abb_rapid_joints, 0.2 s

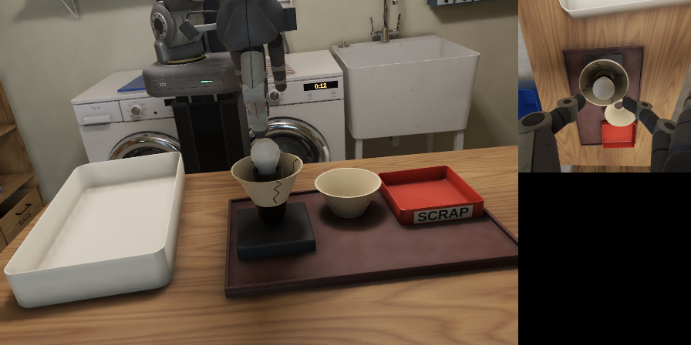R joints -57 45 -45 74 6 88 159, 619 325 238, 0 0 -100, -99 -11 0, 58, tips 0 -43 176, 30 125 157, 0 39 178, -30 125 157. Torso joints 789. Camera 1251 458 440, -88 -21 -42, -17 98 -11
MoveAbsJ [-56.9,44.5,-45.5,74.2,5.6,87.6,159.1], vmax, fine, tool0;
g_MoveTo 58.4;
Set_thumb [0.0,-42.7,175.8];
Set_index [30.3,124.7,157.1];
Set_middle [0.0,39.0,177.8];
Set_ring [-30.3,124.6,157.1];
Set_torso [789.3];

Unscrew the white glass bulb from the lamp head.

MoveAbsJ [-57.4,45.3,-46.9,73.9,6.6,88.2,164.2], vmax, fine, tool0;
g_MoveTo 60.3;
Set_thumb [0.0,-42.8,176.1];
Set_index [30.3,124.8,157.7];
Set_middle [0.0,41.0,178.1];
Set_ring [-30.3,124.8,157.7];
